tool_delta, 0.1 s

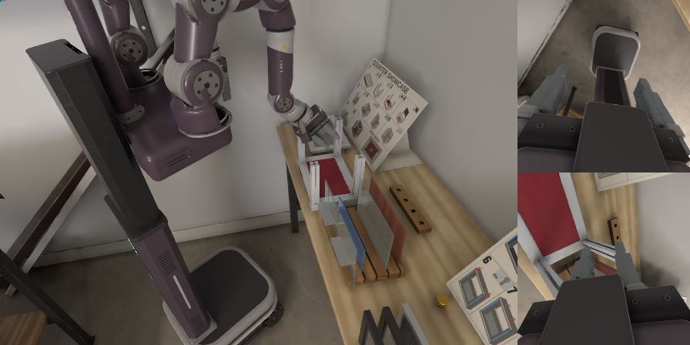R 154 580 828, 64 76 14, 76 -65 6, 32. L -201 490 1052, 0 100 0, 64 0 -77, 94. Base. Camera 813, -7 64 77, 99 12 0

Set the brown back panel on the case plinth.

R466532496504503501500 L499500500500500500500 B500500500
